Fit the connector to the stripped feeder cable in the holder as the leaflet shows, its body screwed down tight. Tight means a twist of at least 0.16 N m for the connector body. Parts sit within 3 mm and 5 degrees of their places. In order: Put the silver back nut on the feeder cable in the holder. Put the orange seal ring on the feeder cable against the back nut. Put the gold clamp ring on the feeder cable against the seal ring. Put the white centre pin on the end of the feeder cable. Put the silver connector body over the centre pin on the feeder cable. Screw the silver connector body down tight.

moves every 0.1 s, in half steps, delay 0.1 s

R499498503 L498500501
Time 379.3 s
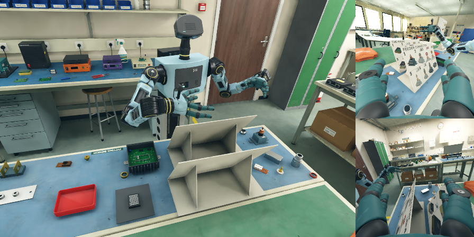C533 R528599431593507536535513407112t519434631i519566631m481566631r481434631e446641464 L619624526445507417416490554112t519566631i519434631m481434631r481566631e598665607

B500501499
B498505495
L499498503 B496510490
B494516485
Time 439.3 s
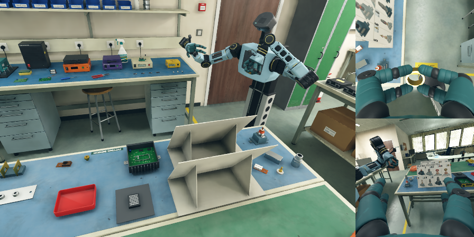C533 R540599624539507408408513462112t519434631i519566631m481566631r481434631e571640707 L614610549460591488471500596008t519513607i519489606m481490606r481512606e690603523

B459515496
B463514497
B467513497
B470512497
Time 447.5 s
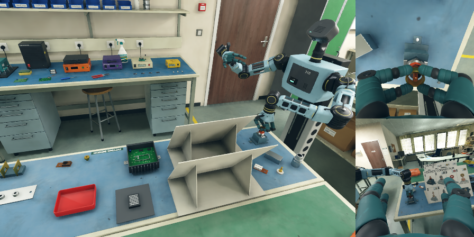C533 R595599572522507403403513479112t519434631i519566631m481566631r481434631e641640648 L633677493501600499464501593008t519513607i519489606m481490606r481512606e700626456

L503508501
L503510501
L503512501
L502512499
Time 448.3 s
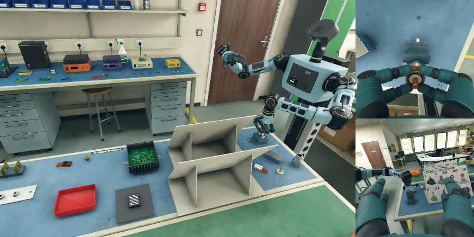C533 R595599572522507403403513479112t519434631i519566631m481566631r481434631e641640648 L633680493500600499464501593008t519513607i519489606m481490606r481512606e700627457

hold
Lt500498499i500503498m500503498
Lt500502500i500498500m500498500r500501500
Lt500506501i500493502m500492502r500506502
Lt500507502i500492503m500491503r500508503
Lt500506502i500492503m500491503r500509503
Lr500505502
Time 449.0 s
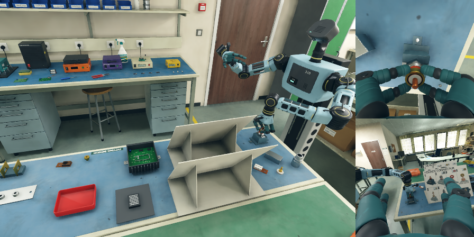C533 R595599572522507403403513479112t519434631i519566631m481566631r481434631e641641648 L633681493501600499464501593020t519519608i519483608m481483608r481517608e700627457

Lt500501501i500498501m500498501r500502501
hold
Lt500499500
L502498499
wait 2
L503476501t500503500i500497500m500497500r500503500
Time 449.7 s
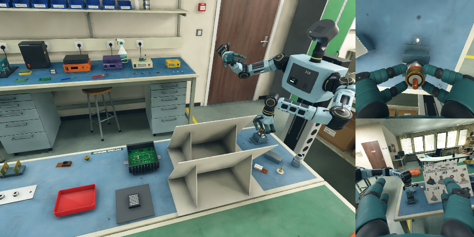C533 R595599572522507403403513479112t519434631i519566631m481566631r481434631e641640648 L633680493501600499464501593024t519520609i519480610m481480609r481520609e700627457

L505456493499500503500
L510442457496496514500
L517446417493494527500r500501500
L523464376489492541500
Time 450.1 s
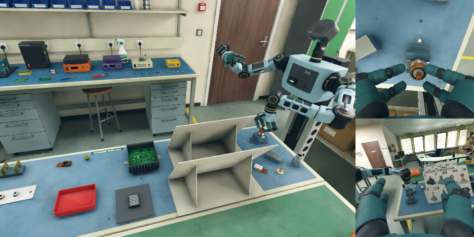C533 R595599572522507403403513479112t519434631i519566631m481566631r481434631e641640648 L634674490497600498463500593030t519523609i519477610m481477609r481523609e701625455

L528488352486490547500
L533508340488488544500
L534520338490486535500
L533530336500488528500
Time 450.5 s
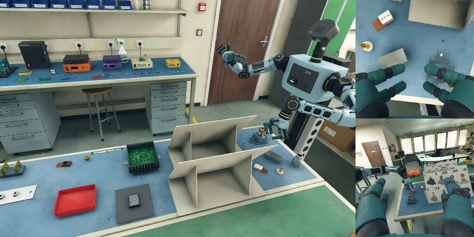C533 R595599572522507403403513479112t519434631i519566631m481566631r481434631e641641648 L638673464472595491457496590030t519523609i519477610m481477609r481523609e726622445

L532536339508488523500
L532544343515490522500
L530548356515492522500
L524546389509494520500
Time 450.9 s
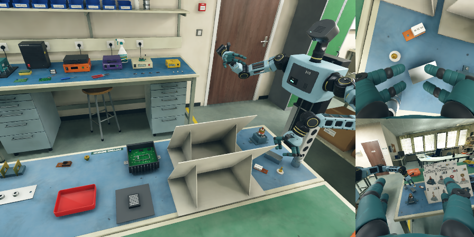C533 R595599572522507403403513479112t519434631i519566631m481566631r481434631e641640648 L641679442462592494453486587030t519523609i519477610m481477609r481523609e737620443

L516540424505496516500
L509526460
L506514483500498504500
hold
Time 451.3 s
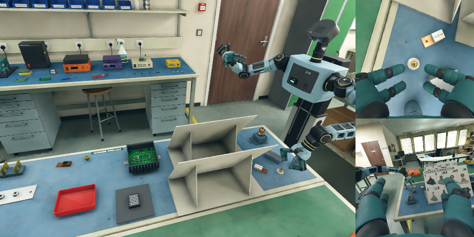C533 R595599571522507403403513479112t519434631i519566631m481566631r481434631e641640648 L643684430455589497453480586030t519523609i519477610m481477609r481523609e742620443

hold
hold
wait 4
L500498504
hold
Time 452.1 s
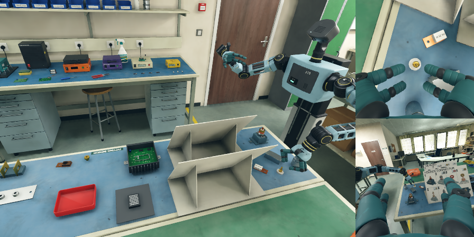C533 R595599572522507403403513479112t519434631i519566631m481566631r481434631e641640648 L644685430455589496453480586030t519523609i519477610m481477609r481523609e743620443

hold
hold
hold
L494510501501500486500
L487520501502500471500e432518502
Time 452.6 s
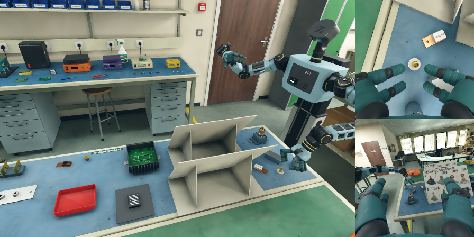C533 R595599572522507403403513479112t519434631i519566631m481566631r481434631e641640648 L644685430455589496453480586030t519523609i519477610m481477609r481523609e743620443

L478530501504500454500
L473534502504500442500
L476538502504500438500
L482540506504500442500
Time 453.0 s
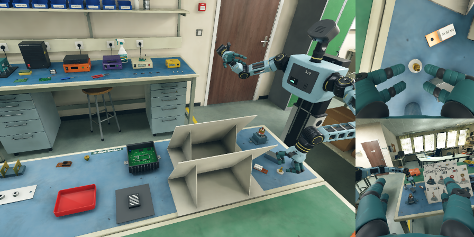C533 R595599571522507403403513479112t519434631i519566631m481566631r481434631e641640648 L641690430474596498449488585030t519523609i519477610m481477609r481523609e730623444

L490538506502500460500
L497534506
L502528503
L504524502
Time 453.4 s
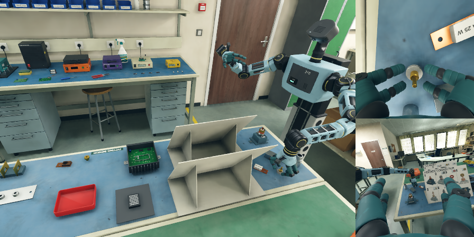C533 R595599572522507403403513479112t519434631i519566631m481566631r481434631e641641648 L639696430499600501448499585030t519523609i519477610m481477609r481523609e713627450

L503516501
hold
hold
hold
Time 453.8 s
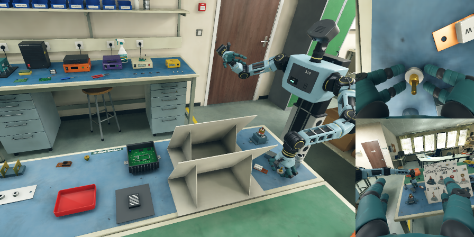C533 R595599572522507403403513479112t519434631i519566631m481566631r481434631e641640648 L639698430500600500448500585030t519523609i519477609m481477609r481523609e712627451

hold
Lt500494500i500506500m500506500r500494500
Lt500488500i500512500m500512500r500488500
Lt500488500i500512500r500488500
Lt500499499i500502499m500502499r500498499
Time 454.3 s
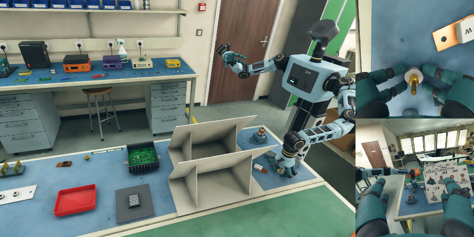C533 R595599572522507403403513479112t519434631i519566631m481566631r481434631e641640648 L639699430500600500448500585015t519515609i519484609m481484609r481516609e711628451

L503504501t500498498i500504497m500504497r500496497
Lt500497496i500507494m500507494r500493494
Lt500495497i500508495m500509495r500492495
Lt500495498i500508496m500508496r500492496
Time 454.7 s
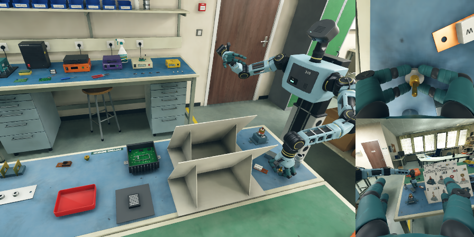C533 R595599572522507403403513479112t519434631i519566631m481566631r481434631e641641648 L639699430500600500448500585009t519512607i519488607m481487607r481512607e711628451

L503494501
L502474503
L501450513498498504500
L496424549494490513500
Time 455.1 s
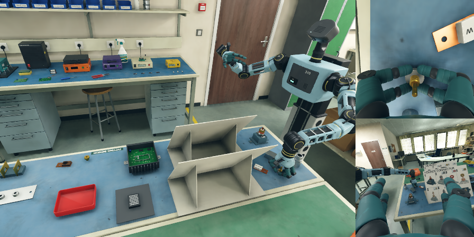C533 R595599572522507403403513479112t519434631i519566631m481566631r481434631e641641648 L639697430500600500448500585006t519511607i519489607m481488607r481511607e713627450

L493408587491478524500
L488408624489464534500
L488416648491454537500
L486428660499446526500
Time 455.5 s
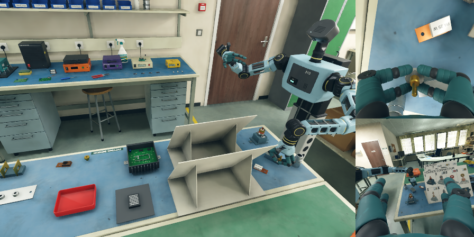C533 R595599572522507403403513479112t519434631i519566631m481566631r481434631e641641648 L637686441490599494440498580006t519511607i519489607m481488607r481511607e720623447

L486440665509442511500
L486448667517440493500
L487456666521442476500
L489464661522448471500e390502549
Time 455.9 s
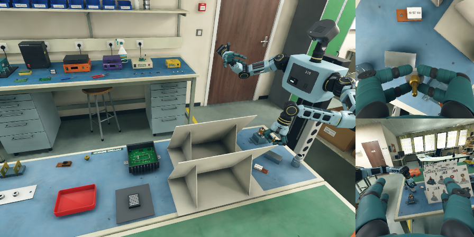C533 R595599572522507403403513479112t519434631i519566631m481566631r481434631e641640648 L635676466482598491419491558006t519511607i519489607m481489607r481511607e717623447

L490474647518456471500e399502553
L495488611511470480500
L498502573507482489500
L500506537
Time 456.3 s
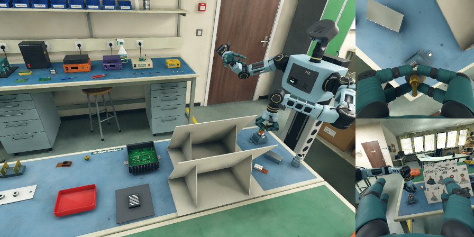C533 R595599572522507403403513479112t519434631i519566631m481566631r481434631e641641648 L633671489498600498406499535006t519511607i519489607m481489607r481511607e702624454

hold
hold
hold
hold
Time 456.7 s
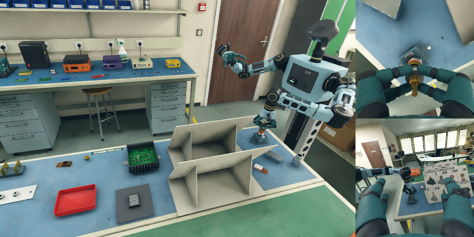C533 R595599572522507403403513479112t519434631i519566631m481566631r481434631e641641648 L633672494500600500405500532006t519511607i519489607m481489607r481511607e700624456

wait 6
L503500498
hold
hold
hold
hold
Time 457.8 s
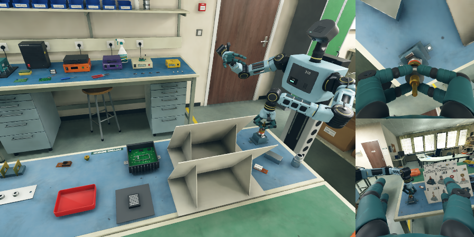C533 R595599572522507403403513479112t519434631i519566631m481566631r481434631e641641648 L633672493500600500405500532006t519511607i519489607m481489607r481511607e700624456

hold
L503500501
L504502502
L504504502
L503506501
L503508501
L503508501
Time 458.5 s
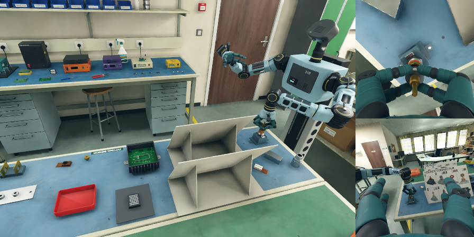C533 R595599572522507403403513479112t519434631i519566631m481566631r481434631e641641648 L633673494500600500405500532006t519511607i519489607m481489607r481511607e700625456

L503508501
L502510499
L502510499
L503510498
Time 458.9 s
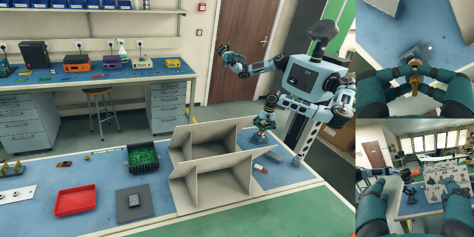C533 R595599572522507403403513479112t519434631i519566631m481566631r481434631e641641648 L633675494500600500405500532006t519511607i519489607m481489607r481511607e700626456

L504510500
L503508501
L503508501
L503506501
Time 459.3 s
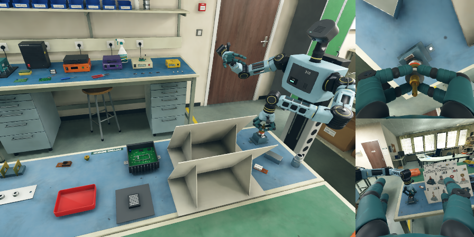C533 R595599572522507403403513479112t519434631i519566631m481566631r481434631e641641648 L633677494500600500405500532006t519511607i519489607m481489607r481511607e700626456

L502504499
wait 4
Lt500499499i500503497m500503498r500497497
Lt500505501i500496500m500497501r500503500
Lt500509502i500492502m500492502r500508502
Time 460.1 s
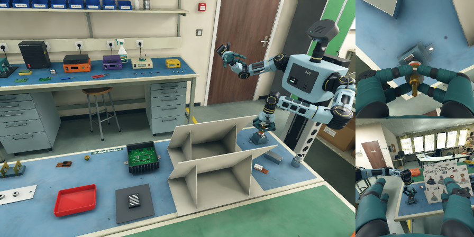C533 R595599572522507403403513479112t519434631i519566631m481566631r481434631e641641648 L633677494500600500405500532006t519511607i519489607m481489607r481511607e700626457

Lt500509502i500491502m500491502r500509502
Li500492502m500492502r500508502
Lt500502501i500496501m500496501r500504501
Lm500499500r500501500
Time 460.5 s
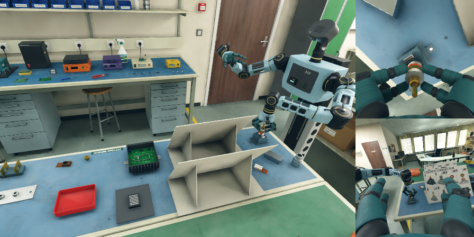C533 R595599572522507403403513479112t519434631i519566631m481566631r481434631e641641648 L633678494500600500405500532024t519520609i519481609m481480609r481519609e700626457

Lt500499500i500501500
Li500501500
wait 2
L503476501t500506501i500494501m500495501r500505501
L505454497498498501500
L517428481496492505500i500495501
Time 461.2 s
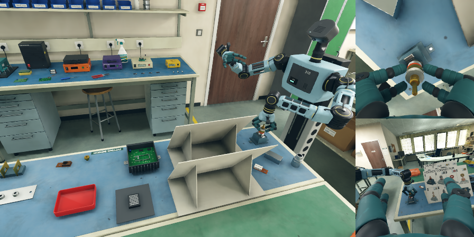C533 R595599572522507403403513479112t519434631i519566631m481566631r481434631e641641648 L633676494500600500405500532029t519523610i519478609m481478609r481522609e700626456

L533418460492486509500
L557432426487472521500
L579456397484460532500
L595482376484450537500
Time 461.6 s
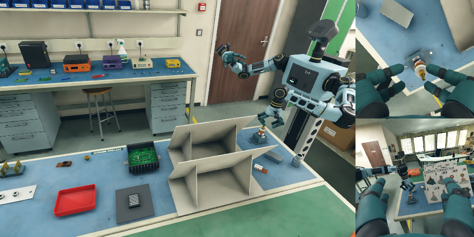C533 R595599572522507403403513479112t519434631i519566631m481566631r481434631e641641648 L638665486493600495403494523035t519526610i519475610m481475610r481525610e705622452

L604498368489444536500
L605510366492440530500
L604518368494440522500
L598528374494446517500
